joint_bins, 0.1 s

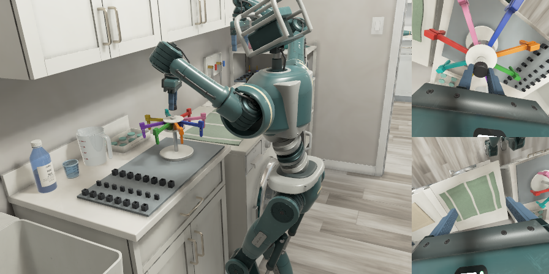R joints 164 53 -126 91 -49 116 -146, 346 -331 419, 0 0 -100, 0 100 0, 110. L joints 133 24 -118 98 122 -78 82, 451 96 236, 11 4 -99, -35 94 0, 31. Torso joints 420. Base. Camera -471 1254 680, 51 -77 -37, -85 -53 -6

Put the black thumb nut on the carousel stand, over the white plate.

128 128 128 128 128 128 128 255 127 128 128 128 127 129 128 0 128 128 128 128
